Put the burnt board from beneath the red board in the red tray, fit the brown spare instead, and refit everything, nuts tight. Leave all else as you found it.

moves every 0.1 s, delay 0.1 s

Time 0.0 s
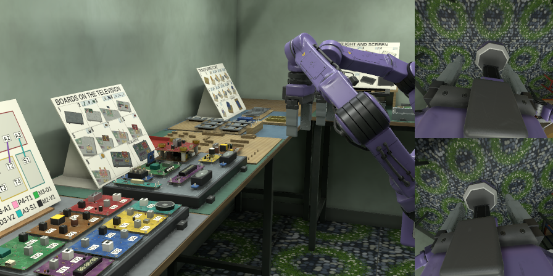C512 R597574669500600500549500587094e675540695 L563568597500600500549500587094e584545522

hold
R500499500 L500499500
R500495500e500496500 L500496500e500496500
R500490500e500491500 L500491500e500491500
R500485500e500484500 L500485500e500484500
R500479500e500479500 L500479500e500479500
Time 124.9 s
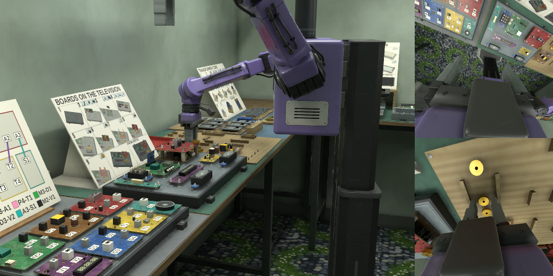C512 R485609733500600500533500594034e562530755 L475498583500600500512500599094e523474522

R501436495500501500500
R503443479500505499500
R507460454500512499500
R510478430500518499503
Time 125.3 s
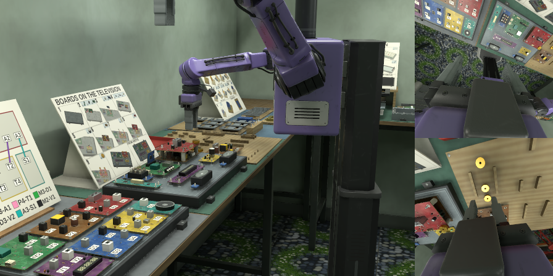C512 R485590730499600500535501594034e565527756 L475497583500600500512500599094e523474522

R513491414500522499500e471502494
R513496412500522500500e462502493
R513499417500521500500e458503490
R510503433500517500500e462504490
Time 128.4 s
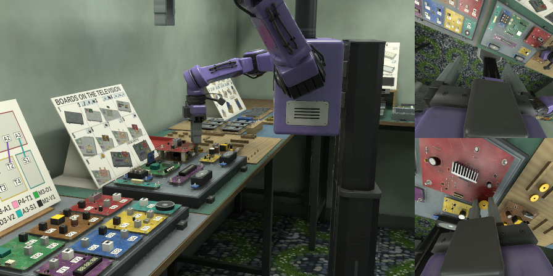C512 R491596689500600500464500593021e547531752 L475497583500600500512500599094e523474522

R500500499500418500500
R501500499500418500500e501504500
R501500499500418500500
R501500499500418500500
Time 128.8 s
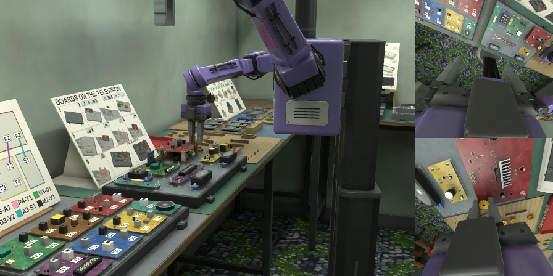C512 R491596689500600500405500531021e547533751 L475498584500600500512500599094e523474522

R501500499500418500500e501505500
R501500499500418500500
R501500499500419500500e501508499
R501500499500419500500
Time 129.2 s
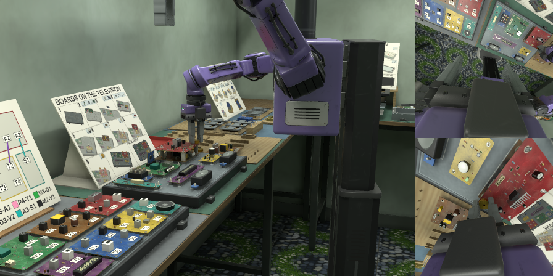C512 R491596689500600500416500446021e547534751 L475498584500600500512500599094e523474522

R501500499500418500500
R501500499500418500500e501504500
R501500499500418500500
R501500499500418500500e501507499
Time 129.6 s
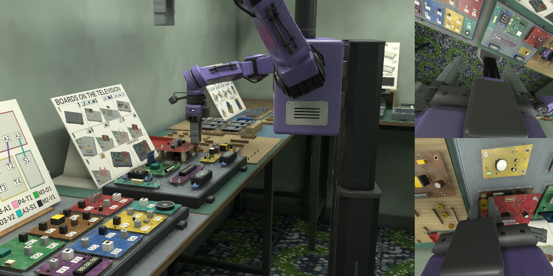C512 R491596689500600500488500401021e547535751 L475498583500600500512500599094e523474522

R501500499500420500500
R501500499500427500500
R501500500500439500500
R501500500500459500500
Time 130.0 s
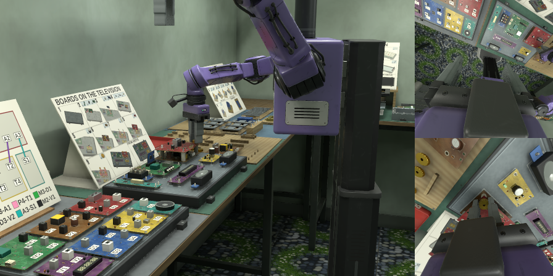C512 R491596689500600500567500426021e548537751 L474498584500600500512500599094e523474522

R501500500500477500500
hold
hold
hold
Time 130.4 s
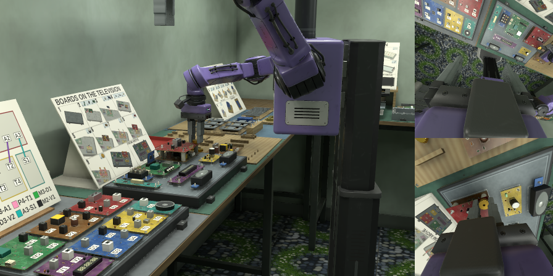C512 R491596689500600500589500455021e548537751 L474498583500600500512500599094e523474522

hold
R501500500500501500512
hold
R500500500
